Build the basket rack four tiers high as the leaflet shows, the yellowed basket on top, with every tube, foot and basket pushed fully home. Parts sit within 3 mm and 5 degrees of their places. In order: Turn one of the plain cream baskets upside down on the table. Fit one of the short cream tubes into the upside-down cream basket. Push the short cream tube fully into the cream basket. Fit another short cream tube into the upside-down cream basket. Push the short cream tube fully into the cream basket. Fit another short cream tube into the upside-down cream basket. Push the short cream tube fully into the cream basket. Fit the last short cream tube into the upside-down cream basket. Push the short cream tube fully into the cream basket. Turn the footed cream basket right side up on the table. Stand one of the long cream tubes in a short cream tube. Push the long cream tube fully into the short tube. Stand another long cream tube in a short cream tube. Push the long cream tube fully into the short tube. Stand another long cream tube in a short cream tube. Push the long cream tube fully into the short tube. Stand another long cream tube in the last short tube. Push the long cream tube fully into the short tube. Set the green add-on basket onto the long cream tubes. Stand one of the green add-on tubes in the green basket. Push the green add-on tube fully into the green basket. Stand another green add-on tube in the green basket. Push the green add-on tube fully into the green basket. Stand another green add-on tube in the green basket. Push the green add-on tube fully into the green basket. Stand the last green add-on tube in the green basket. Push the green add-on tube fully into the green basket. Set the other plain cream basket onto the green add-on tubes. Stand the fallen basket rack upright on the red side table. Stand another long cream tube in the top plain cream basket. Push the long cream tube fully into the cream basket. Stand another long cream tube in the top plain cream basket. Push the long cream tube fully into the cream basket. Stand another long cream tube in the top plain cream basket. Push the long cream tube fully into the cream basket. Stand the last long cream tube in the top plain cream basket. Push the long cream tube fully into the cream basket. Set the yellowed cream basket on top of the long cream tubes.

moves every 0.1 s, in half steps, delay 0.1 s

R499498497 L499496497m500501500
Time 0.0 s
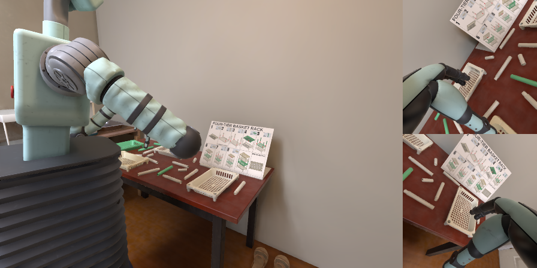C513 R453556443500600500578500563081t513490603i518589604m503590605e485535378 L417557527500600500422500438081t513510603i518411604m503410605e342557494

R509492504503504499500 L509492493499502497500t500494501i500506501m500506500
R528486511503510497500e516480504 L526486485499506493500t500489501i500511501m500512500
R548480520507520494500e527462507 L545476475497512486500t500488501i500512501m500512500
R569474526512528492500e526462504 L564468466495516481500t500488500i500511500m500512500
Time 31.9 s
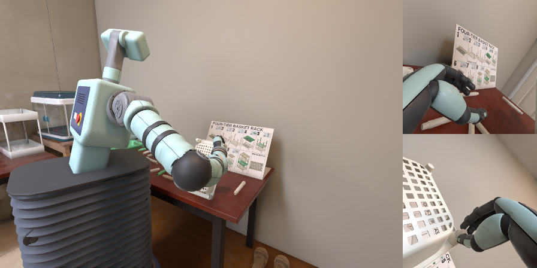C513 R524564468545535582477416549006t513529604i520548605m505547605e491545354 L446582537563528427423508436036t513485604i518436605m503437605e329569538

R533528546473500519500 L458510533514488503500
R531532545473502517500 L475506518508492501500
R532536543473502517500
R531540541473500517500
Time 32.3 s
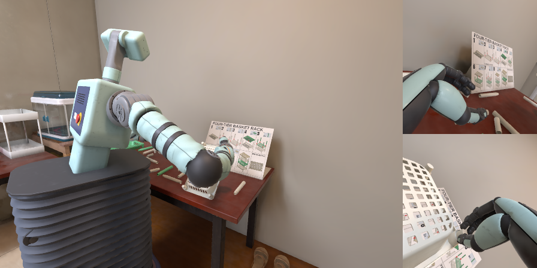C513 R532572480538559572490426566006t513529604i520548605m505547605e500549366 L437586546569537438430513430036t513485604i518436605m503437605e321566533

R529542540475500518500
R526544537475500518500
R525546534473500517500e527504555
R524548531473502517500t502515494i499492497m499493497e524506557
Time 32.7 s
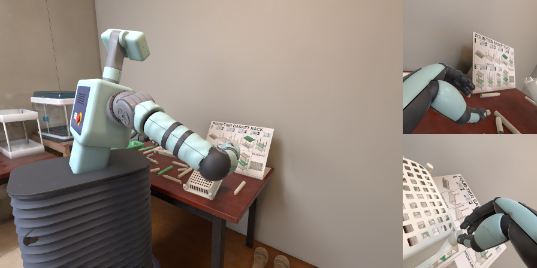C513 R538582488529574561497437578006t513529604i520548605m505547605e506548375 L437586546569537438430513430036t513485604i518436605m503437605e321566533

R520550530473502517500t502517493e526498558
R519552527473500517500t502515494e523498559
R516554524473500517500t502517494m500492497e518504561
R516556519473500517500i497491497m500491496
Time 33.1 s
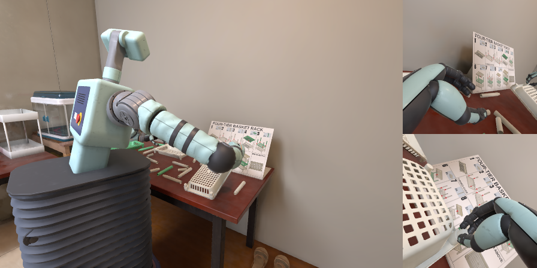C513 R542595494519588544505454589005t513530604i521548605m504547605e511549387 L437586546569537438430513430036t513485604i518436605m503437605e321566533

R515558517475502518500t502517493
R509556515476502516500m500492496
R506548511479500513500
R504534506486500507500
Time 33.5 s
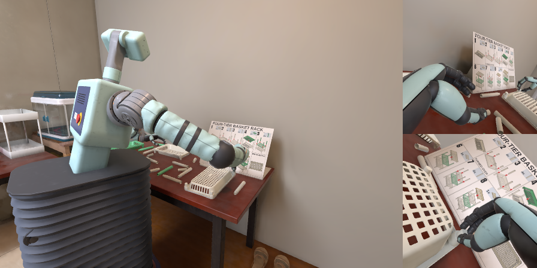C513 R545609498506596527510473596006t513529604i519548605m505547605e513551401 L437586546569537438430513430036t513485604i518436605m503437605e321566533

R501516503494500504500
R501506498497500501500
hold
hold
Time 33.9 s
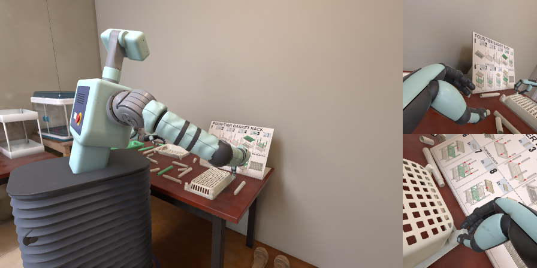C513 R546613499502598521511479597006t513529604i519549605m505547605e512552406 L436586545569537438430513430036t513485604i518436605m503437605e321566533

hold
R499504497
hold
L503496499
hold
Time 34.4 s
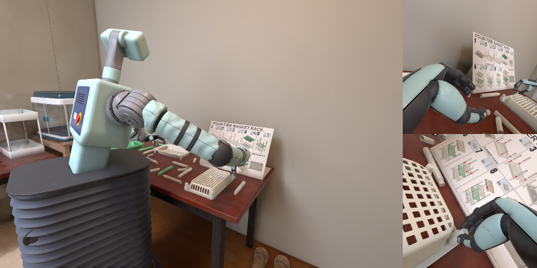C513 R546613499502598520511480597006t513529604i519549605m505547605e512552406 L436586546569537438430513430036t513485604i518436605m503437605e321566533

hold
L500498500
hold
R500498500
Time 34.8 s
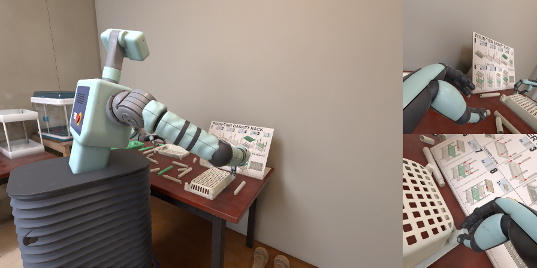C513 R546613499502598520511480597006t513529604i519549605m505547605e512552406 L437586546569537438430513430036t513485604i518436605m503437605e321566533

hold
hold
hold
R498496499
hold
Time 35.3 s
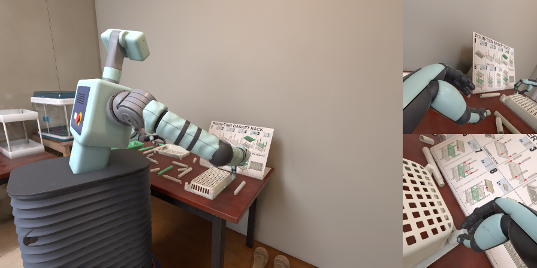C513 R546613500502598520511480597006t513529604i519548605m505547605e512552406 L437586546569537438430513430036t513485604i518436605m503437605e321566533

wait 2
R499498497
Rt500509497i499495498m500496498
Rt499500500i500499500m500499500
Rt500499500i500501500m500501500
Rt500499500i500502500m500502500
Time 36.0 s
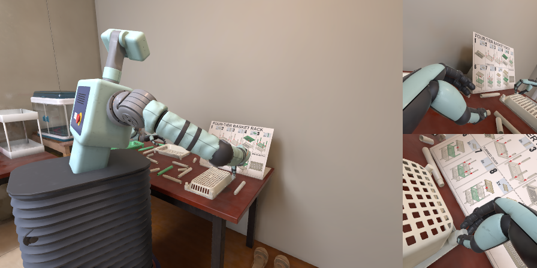C513 R546613500502598520511480597009t513527604i520549605m505548605e512552406 L437586546569537438430513430036t513485604i518436605m503437605e321566533

Rt500499500i500502500m500502500
Rt500498500i500503500m500503500
Rt500491500i500509500m500511500
Rt500486500i500514500m500517500
Rt500483500i500517500m500518500
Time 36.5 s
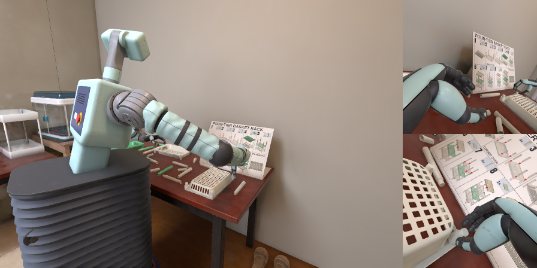C513 R546613499502598520511480597021t513522604i520556605m505556605e512552406 L437586546569537438430513430036t513485604i518436605m503437605e321566533

Rt500486500i500514500m500514500
Rm500508500
hold
hold
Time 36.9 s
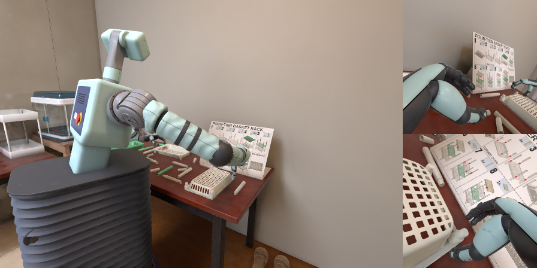C513 R546613499502598520511480597054t513506604i520572605m505572605e512552406 L437586546569537438430513430036t513485604i518436605m503437605e321566533

hold
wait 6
R498490495
R496480490497498501500
R488470482493494501500
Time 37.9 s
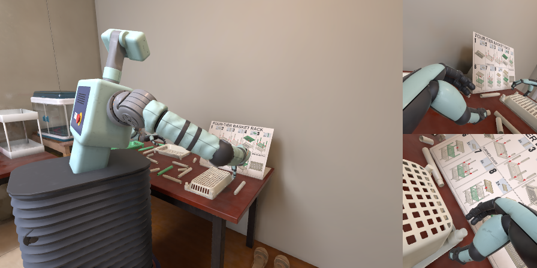C513 R546612499502598520511480597055t513505604i520573605m505573605e513552405 L437586546569537438430513430036t513485604i518436605m503437605e321566533

R480462470490488502500
R461466464486484503500
R441480465480482501500
R424490475479482498500
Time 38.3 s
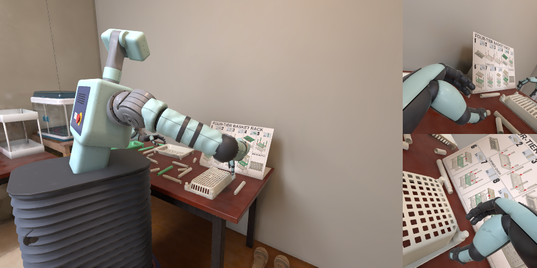C513 R539606492500599511502489599055t513505604i520573605m505573605e515546400 L437586546569537438430513430036t513485604i518436605m503437605e321566533

R409492490481484494500
R400492506485486489500
R397492520490490487500
R397492533494492489500
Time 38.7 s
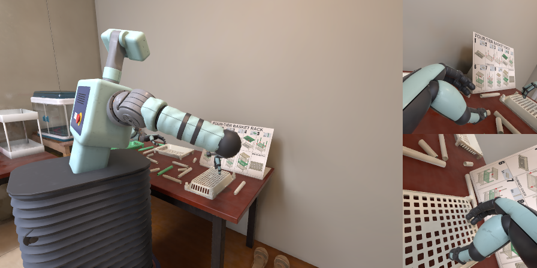C513 R519605491506600498490502599055t513505604i520573605m505573605e517541398 L437586546569537438430513430036t513485604i518436605m503437605e321566533

R403492542496494488500
R406490545501494487500
R406490550502496490500
R409490553504496491500
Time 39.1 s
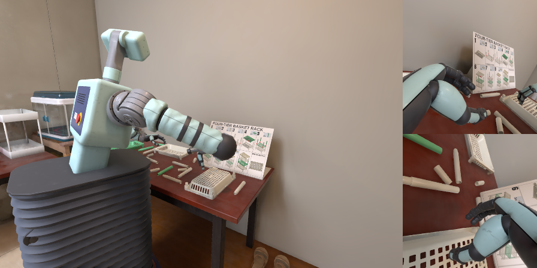C513 R498604500516599497486505599055t513505604i520573605m505573605e515547407 L437586546569537438430513430036t513485604i518436605m503437605e321566533

R412490555506496492500
R414492555506498492500
R420496553508498492500
R433506548507498494500
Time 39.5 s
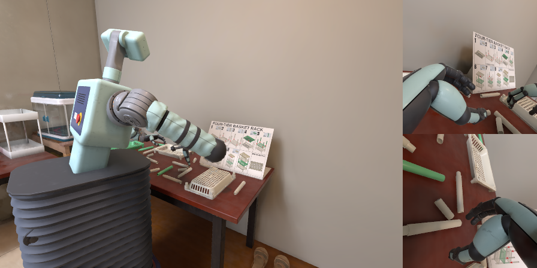C513 R479602513522597501485503599055t513505604i520573605m505573605e509555422 L437586546569537438430513430036t513485604i518436605m503437605e321566533

R448520537503498497500
R465524522503498497500
R483520510
R492512503
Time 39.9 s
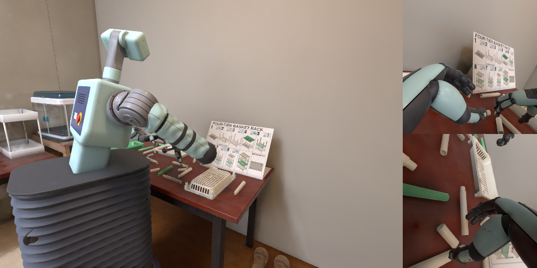C513 R469607521525597504483501599055t513505604i520573605m505573605e502561432 L437586546569537438430513430036t513485604i518436605m503437605e321566533

hold
hold
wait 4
R502498496
hold
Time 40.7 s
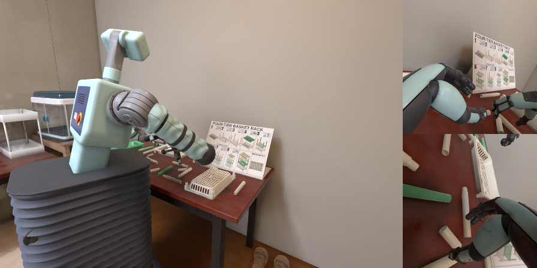C513 R469608521525597504483500599055t513505604i520573605m505573605e500563433 L437586546569537438430513430036t513485604i518436605m503437605e321566533

R501496498
hold
R498498499t500504500i500498500m500497500
R498508499t500506500i500495500m500495500
R498518499502498501500t500506500m500495500
